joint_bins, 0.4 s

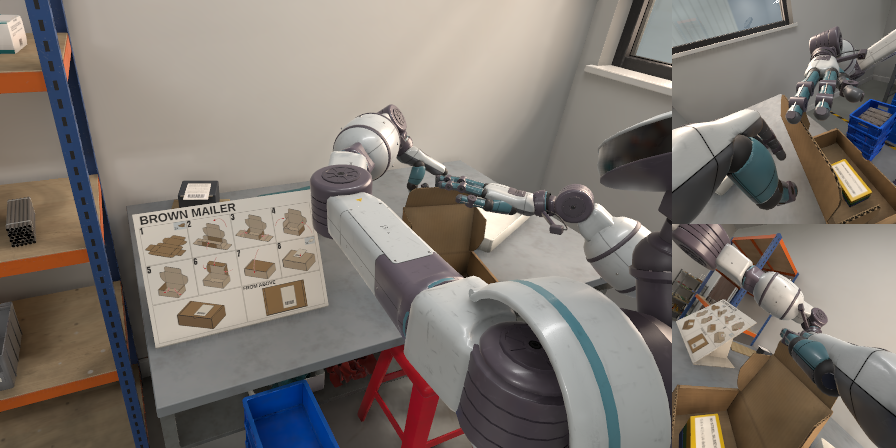R joints 58 41 -21 117 70 -50 -11, 733 -111 203, 38 45 -81, 53 61 59, 35, tips 73 128 92, 38 177 119, 6 189 126. L joints 117 13 -85 48 125 -84 -51, 843 -48 197, -31 0 -95, 1 100 0, 24, tips 22 -27 153, 22 -88 155, 8 -54 93. Torso joints 421. Base. Camera -209 509 800, 83 -23 -51, -24 -97 6

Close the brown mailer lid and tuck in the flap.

121 129 128 129 127 133 124 76 128 128 128 128 128 128 128 128 128 128 128 128 128 128 128 128 51 128 128 128 128 128 128 128 128 128 128 128 128 128
